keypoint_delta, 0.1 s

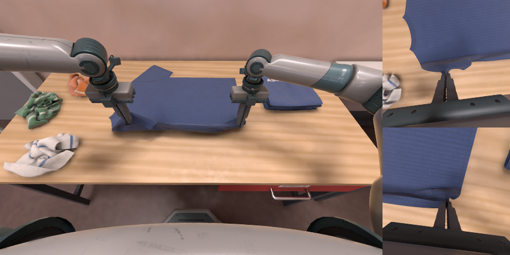R 215 546 410, 0 99 -16, 100 0 1, 6. L -247 473 368, 0 100 5, 100 0 0, 3. Base. Head 0 55. Camera 1428, 0 82 57, 100 0 0

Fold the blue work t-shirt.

R500494527495498491504498491 L500487544495500504504500504 B500500500 E501500
